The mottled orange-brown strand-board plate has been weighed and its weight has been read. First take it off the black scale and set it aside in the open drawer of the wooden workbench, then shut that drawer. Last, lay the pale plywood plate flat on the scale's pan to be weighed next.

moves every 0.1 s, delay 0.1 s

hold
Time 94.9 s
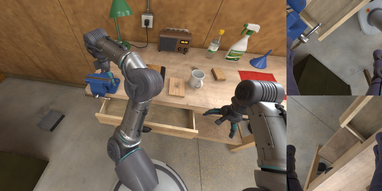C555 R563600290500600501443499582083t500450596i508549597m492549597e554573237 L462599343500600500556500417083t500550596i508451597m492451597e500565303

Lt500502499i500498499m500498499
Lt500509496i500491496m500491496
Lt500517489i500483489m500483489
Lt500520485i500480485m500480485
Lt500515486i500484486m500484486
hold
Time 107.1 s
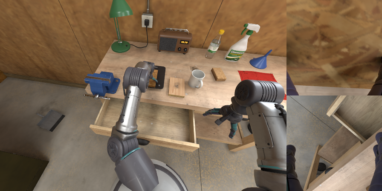C555 R563600290500600501443499582083t500450596i508549597m492549597e554573237 L508650386506594533598500482083t500556592i508445594m492444593e493583325

Lt500501500i500499499m500500499
Lt500502498i500498498m500497498
Lt500506495i500494496m500493496
Li500494496
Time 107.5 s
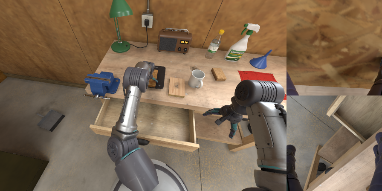C555 R563600290500600501443499582083t500450596i508549597m492549597e554573237 L508650386506594533598500482083t500558592i508444593m492443592e493583325

Lt500504497
Lm500499499
Li500499499
L500500501
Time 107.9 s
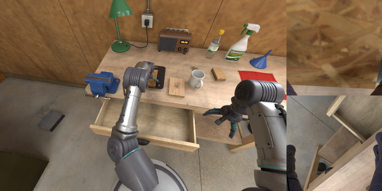C555 R563600290500600501443499582083t500450596i508549597m492549597e554573237 L508650386506594533598500482083t500563587i508439589m492438589e493583325

L502501510497500501500
L504501519495500501500
L504501520495500501500
L503501516495500501500t500499501
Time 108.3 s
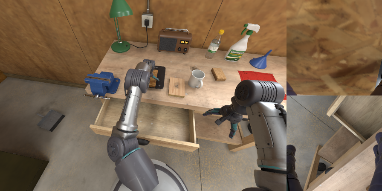C555 R563600290500600501443499582083t500450596i508549597m492549597e554573237 L509651390506596529598500482083t500563587i508438589m492438589e494589328

L501500509
hold
hold
hold
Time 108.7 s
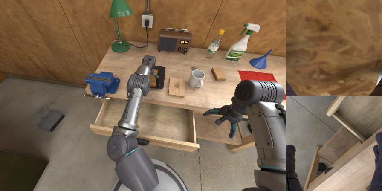C555 R563600290500600501443499582083t500450596i508549597m492549597e554573237 L510651394505597524598500482083t500563588i508438589m492438589e495598331

hold
Lt500499501i500502501m500502501
Lt500495504i500505504m500505504
Lt500492506i500508506m500508506
Lt500489507i500511507m500510507
Lt500490504i500512505m500512505
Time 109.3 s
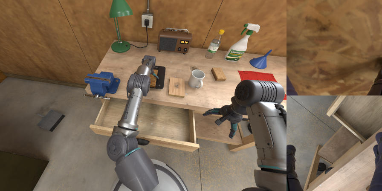C555 R563600290500600501443499582083t500450596i508549597m492549597e554573237 L510651395505597525598500482083t500558592i508443593m492443592e495598331

Lt500492504i500504502m500504502
Lt500486506i500508503m500508503
Lt500478508i500513505m500512505
L500500500t500474508i500518506m500518506
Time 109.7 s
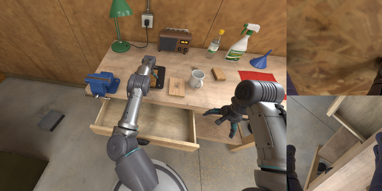C555 R563600290500600501443499582083t500450596i508549597m492549597e554573237 L510651395505597525598500482083t500556593i508445594m492444593e495598331

Li500518506
hold
Li500518506
hold
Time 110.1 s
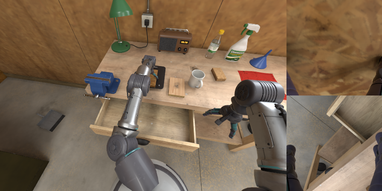C555 R563600290500600501443499582083t500450596i508549597m492549597e554573237 L510651395505597525598500482083t500555593i508446594m492445593e495598331

hold
L500496500
L499490499
L499483498
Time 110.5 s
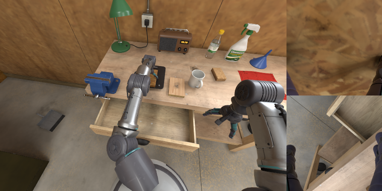C555 R563600290500600501443499582083t500450596i508549597m492549597e554573237 L510650394505597525598500482083t500554594i508446594m492445593e495598331

L500480497
L500479497
L499481497
L499488498
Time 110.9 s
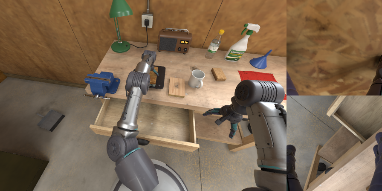C555 R563600290500600501443499582083t500450596i508549597m492549597e554573237 L509642393505597525598500482083t500554594i508446594m492445593e495593329

hold
hold
Lt500477506i500519506m500518506
L501499498
L503499489
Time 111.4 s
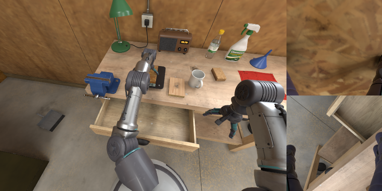C555 R563600290500600501443499582083t500450596i508549597m492549597e554573237 L509640393505597525598500482083t500554594i508446594m492445593e494592329

L506499478
L509499467
L510499459
L511498454
